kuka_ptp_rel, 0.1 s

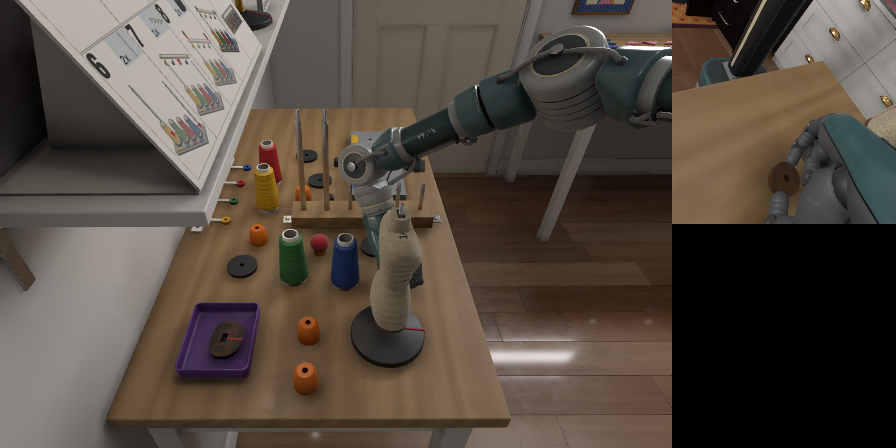R joints 75 52 -119 48 -44 84 34, 457 -420 12, 0 -2 -100, -61 79 -1, 16, tips 17 26 106, 17 68 107, 6 45 64, -10 42 57, -22 41 52. Torso joints 735. Base. Camera 475 139 591, 13 -76 -63, -99 -16 -1

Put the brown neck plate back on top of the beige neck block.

PTP_REL {A1 1.75, A2 1.62, A3 -0.50, A4 3.53, A5 -1.63, A6 0.12, A7 0.20}
GRIP(0.3)
